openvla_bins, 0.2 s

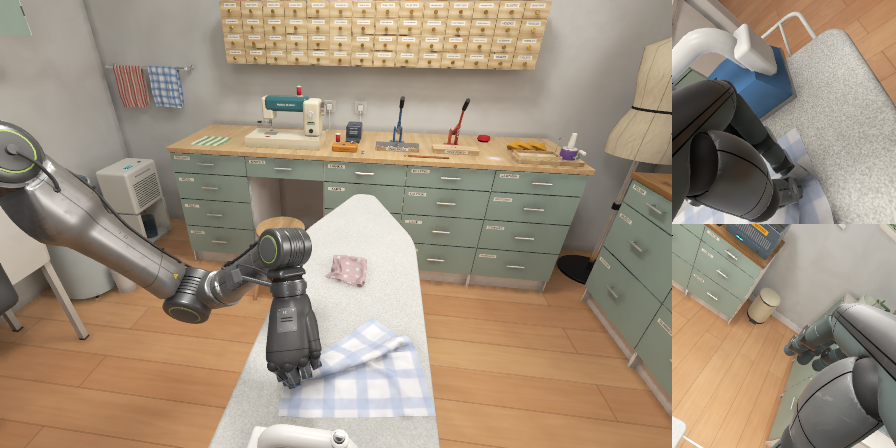R 52 -186 135, -1 88 48, 99 8 -11, 114, tips 18 -13 147, 25 124 148, 5 125 149, -15 125 145, -33 123 122. L -82 287 641, 11 83 54, -4 -54 84, 0, tips 18 -45 148, 21 -62 150, 8 -53 74, -12 -51 67, -26 -50 61. Camera 1469, 1 -88 -48

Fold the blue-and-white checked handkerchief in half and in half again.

128 128 128 128 128 128 255 128 128 128 128 128 128 128 128 128 128 128 128 128 128 128 128 129 127 128 128 128 0 128 128 128 128 128 128 128 128 128 128 128 128 128 128 128
